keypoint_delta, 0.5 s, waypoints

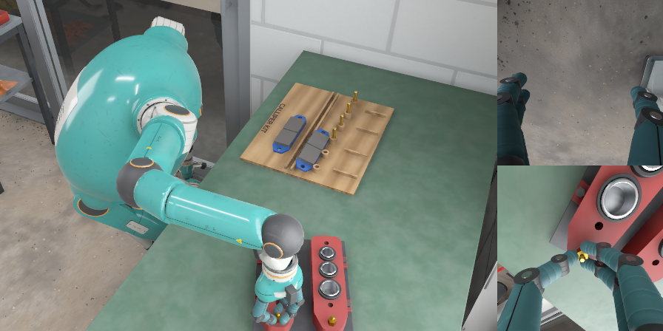R 51 891 543, 0 100 -1, 85 0 52, 2, tips 0 -11 144, 12 9 146, -12 7 146. L -261 1594 1588, 0 100 0, 10 1 -100, 126, tips 0 75 145, 12 -74 147, -12 -74 147. Base. Camera 1812, 0 68 73, 100 0 0

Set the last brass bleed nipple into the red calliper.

R498500504506500522498500481t500511495i500490496m500494498 L500500500 B500500500
